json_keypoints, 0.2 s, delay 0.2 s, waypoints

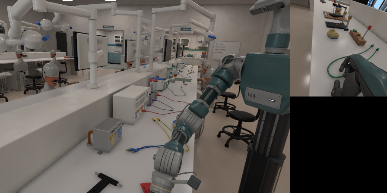R 634 131 889, -7 35 -93, 98 19 0, 13, tips 17 27 107, 17 67 107, 6 43 74, -10 40 66, -21 39 59. Base. Camera 834 378 1385, -47 -84 -27, -88 47 6
{"arm": {"points": [642.4, 88.7, 1000.7, 617.5, 127.7, 888.7, 650.0, 134.1, 888.6], "thumb": [17.2, 27.1, 106.6], "index": [17.2, 67.4, 107.3], "middle": [6.4, 43.2, 74.1], "ring": [-9.7, 40.3, 66.0], "little": [-21.2, 39.4, 59.3]}, "base": [0.0, 0.0, 0.000]}

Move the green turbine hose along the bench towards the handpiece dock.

{"arm": {"points": [642.1, 112.2, 969.1, 619.7, 145.0, 854.7, 652.4, 150.6, 854.7], "thumb": [17.2, 27.2, 106.6], "index": [17.0, 67.1, 107.6], "middle": [6.4, 43.2, 74.3], "ring": [-9.8, 40.6, 64.9], "little": [-20.8, 39.5, 58.4]}, "base": [-0.1, -0.1, -0.001]}
